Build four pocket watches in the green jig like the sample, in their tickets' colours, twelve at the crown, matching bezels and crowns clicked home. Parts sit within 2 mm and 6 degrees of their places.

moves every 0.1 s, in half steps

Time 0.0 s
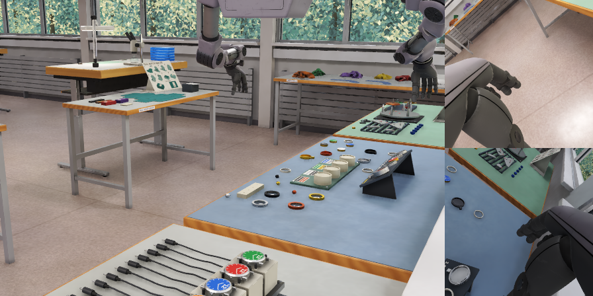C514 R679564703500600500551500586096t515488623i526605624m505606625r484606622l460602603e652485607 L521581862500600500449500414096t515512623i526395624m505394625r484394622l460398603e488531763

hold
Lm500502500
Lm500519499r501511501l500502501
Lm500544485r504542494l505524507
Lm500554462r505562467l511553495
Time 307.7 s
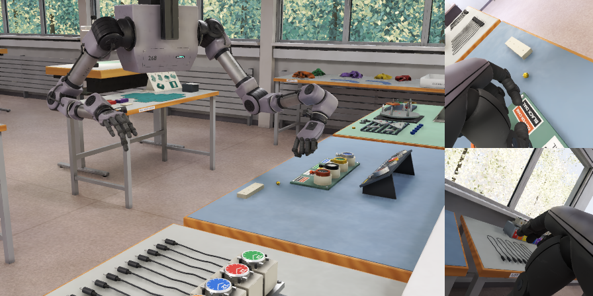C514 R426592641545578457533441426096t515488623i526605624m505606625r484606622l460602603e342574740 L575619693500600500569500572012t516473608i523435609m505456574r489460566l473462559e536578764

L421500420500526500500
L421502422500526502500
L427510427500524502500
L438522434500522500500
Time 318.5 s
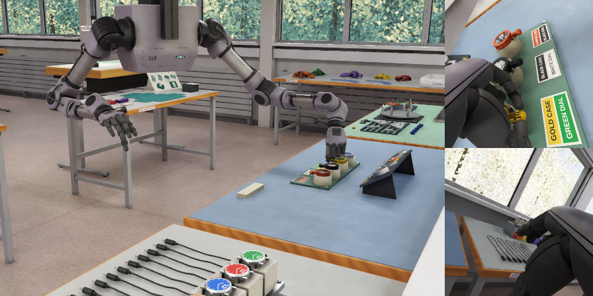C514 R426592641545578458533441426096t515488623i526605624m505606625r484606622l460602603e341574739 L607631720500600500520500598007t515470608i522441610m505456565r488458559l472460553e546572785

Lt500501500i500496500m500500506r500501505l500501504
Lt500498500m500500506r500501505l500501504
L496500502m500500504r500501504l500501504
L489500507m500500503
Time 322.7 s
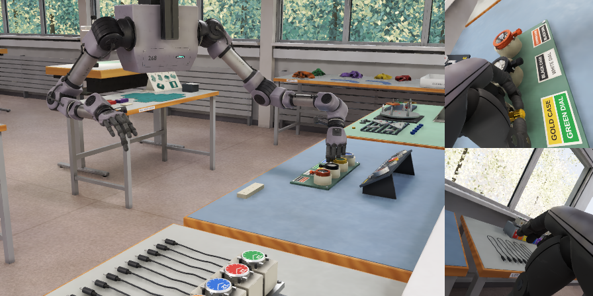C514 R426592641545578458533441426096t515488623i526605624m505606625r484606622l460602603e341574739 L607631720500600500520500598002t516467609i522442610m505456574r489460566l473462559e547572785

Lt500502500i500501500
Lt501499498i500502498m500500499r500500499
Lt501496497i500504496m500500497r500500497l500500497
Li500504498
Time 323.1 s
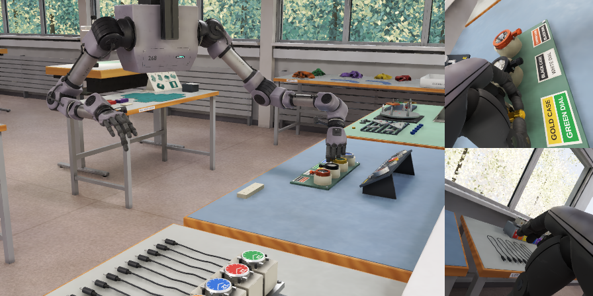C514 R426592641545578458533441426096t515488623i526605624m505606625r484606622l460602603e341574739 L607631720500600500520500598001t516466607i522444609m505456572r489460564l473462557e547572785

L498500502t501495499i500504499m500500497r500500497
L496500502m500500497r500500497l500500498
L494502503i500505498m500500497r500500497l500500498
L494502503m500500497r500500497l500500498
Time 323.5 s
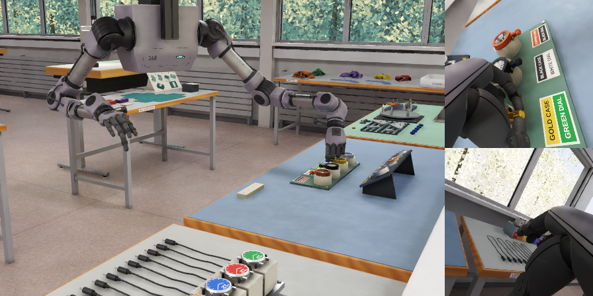C514 R426592641545578458533441426096t515488623i526605624m505606625r484606622l460602603e341574739 L606631721500600500520500598001t515466608i522444610m505456568r489460560l473462555e546572786

L494502503t501495498m500500497r500499497l500499498
hold
Lm500500497r500499498l500499498
hold
Lt502497499i500504498
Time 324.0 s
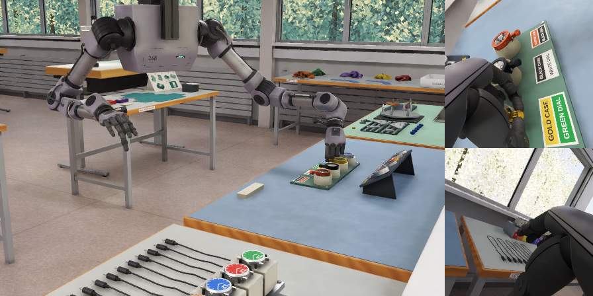C514 R426592641545578458533441426096t515488623i526605624m505606625r484606622l460602603e341574739 L606631721500600500520500598000t514465608i522444609m505456565r488459557l473461552e546572787

Lt501499500i500501500m500500501l500500501
Lt500501500i500499500m500500502r500500501
hold
Lt500501500i500499500
Lt500501500i500499500
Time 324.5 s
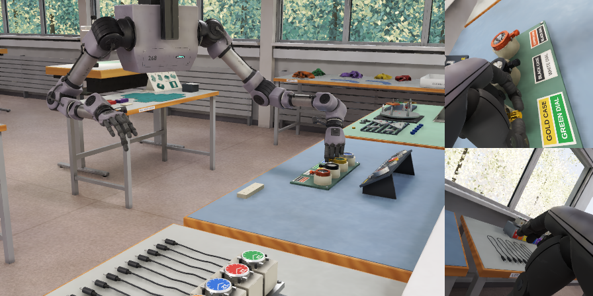C514 R426592641545578458533441426096t515488623i526605624m505606625r484606622l460602603e341574739 L606631721500600500520500598002t514467608i522443610m505456566r488459558l473461553e546572787

Lt500503500i500497500
Lt501507501i501493500m500500502r500501502l500501502
Lt501505500m500500505r500501505l500501504
Lt501502500i500497500m500500506r500501506l500501504
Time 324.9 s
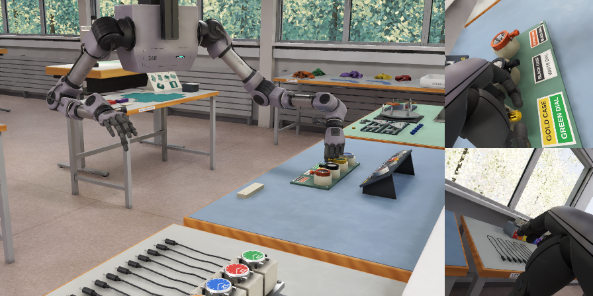C514 R426592641545578458533441426096t515488623i526605624m505606625r484606622l460602603e341574739 L606631721500600500520500598011t515472609i522436610m505456568r489460560l473462555e546572787

Lt501499500m500500505r500500505l500501504
Lm500500503r500500503
L502498498t500499500m500500502
L502492500
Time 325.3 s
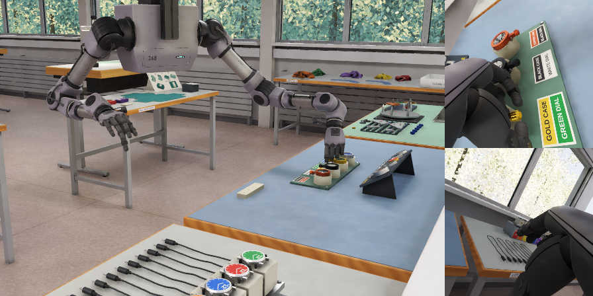C514 R426592641545578458533441426096t515488623i526605624m505606625r484606622l460602603e341574739 L606631721500600500520500598010t516472608i522436610m505456574r489460565l473463559e546572787

L498484500
L496474502
L498468502
L506464499
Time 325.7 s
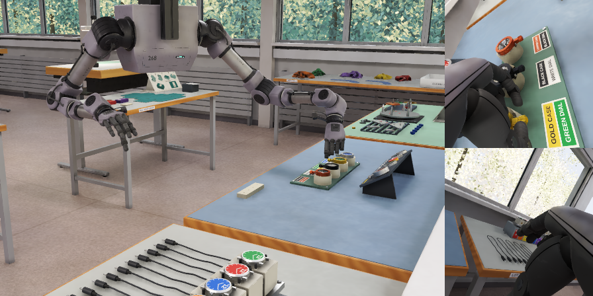C514 R426592641545578458533441426096t515488623i526605624m505606625r484606622l460602603e341574739 L605626721500600500520500598010t515471608i522436610m505456574r489460565l473463559e547571790

L515466491
L517472490
L513480493
hold
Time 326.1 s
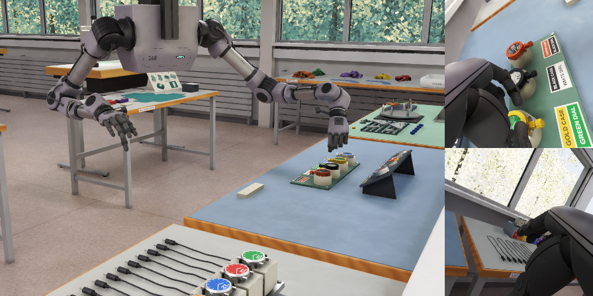C514 R426592641545578458533441426096t515488623i526605624m505606625r484606622l460602603e341574739 L608620720500600500520500598010t515471608i522436610m505456574r489460565l473463559e549569788

L502498500
hold
hold
L500488500t500502500i500498500
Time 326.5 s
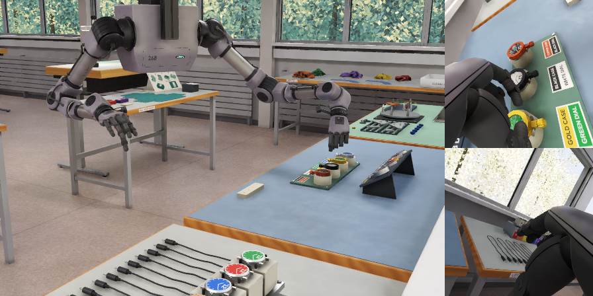C514 R426592641545578458533441426096t515488623i526605624m505606625r484606622l460602603e341574739 L609619720500600500520500598010t515471608i522436610m505456574r489460565l473463559e549569787

L498474500t500505500i500495500
L500456500t500509502i501492500
L498446502t500510501i501490500
L485440509t500511503i501489503
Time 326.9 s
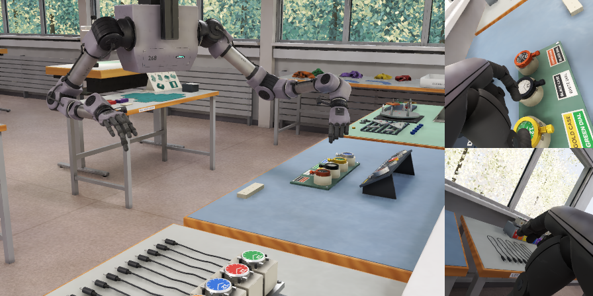C514 R426592641545578458533441426096t515488623i526605624m505606625r484606622l460602603e341574739 L608609720500600500520500598025t515482610i523426610m505456574r489460565l473463559e551567791

L468444519t500509504i501491505
L446460535
L427476545500500500500
L421488549
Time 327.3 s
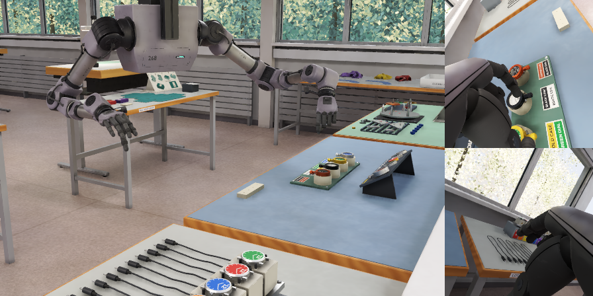C514 R426592641546578458533441426096t515488623i526605624m505606625r484606622l460602603e341574739 L595601728501600500520499598036t515489614i524418615m505456574r489460565l473463559e551559810

L427496543
L447500529
L466502517
L483502508500500502500
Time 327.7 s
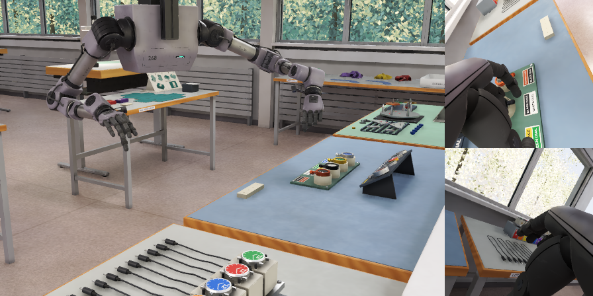C514 R426592641545578458533441426096t515488623i526605624m505606625r484606622l460602603e341574739 L585601733501600500520500598036t515489614i524418615m505456574r489460565l473463559e553542827

hold
hold
hold
hold
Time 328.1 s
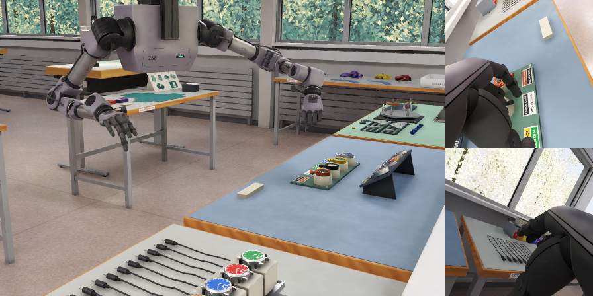C514 R426592641545578458533441426096t515488623i526605624m505606625r484606622l460602603e341574739 L585601734500600500520500598036t515489614i524418615m505456574r489460565l473463559e554540828

hold
hold
hold
hold
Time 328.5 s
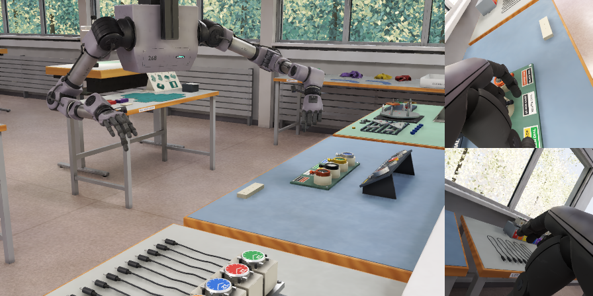C514 R426592641545578458533441426096t515488623i526605624m505606625r484606622l460602603e341574739 L585601734500600500520500598036t515489614i524418615m505456574r489460565l473463559e554540828

hold
hold
hold
hold
